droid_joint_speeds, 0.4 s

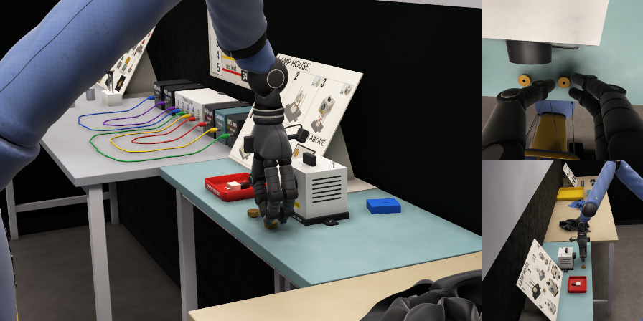R joints 136 15 -127 113 -51 32 -90, 666 2 36, 0 0 -100, 9 -100 0, 25, tips 0 -25 176, 15 23 178, -15 23 178. Torso joints 449. Base. Camera 170 -1401 525, 29 92 -25, 95 -31 -3

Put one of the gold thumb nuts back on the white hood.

[-0.05, -0.01, -0.01, 0.01, 0.01, -0.06, 0.01, 0.83, 0.000, 0.000, 0.000, 0.000, 0.000, 0.000, 0.000, 0.000, 0.000, 0.000, 0.000, 0.000, 0.000]
